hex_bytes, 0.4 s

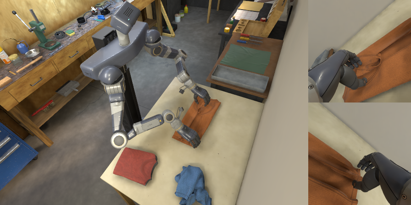R 131 1028 574, 16 98 -10, 84 -19 -51, 43, tips 15 18 124, 21 75 125, 4 75 125, -13 76 122, -28 78 109. L 234 1022 865, 16 98 -9, -84 18 51, 42, tips 15 -18 124, 21 -76 125, 4 -75 125, -12 -76 122, -27 -77 110. Base. Camera 1859, -8 75 66, 99 10 0

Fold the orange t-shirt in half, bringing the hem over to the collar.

7FF7B67DE92B8057E08FE8008008008008008008008008008008008008008008008058407E26F27F08038EC800800800800800800800800800800800800800800800800800800
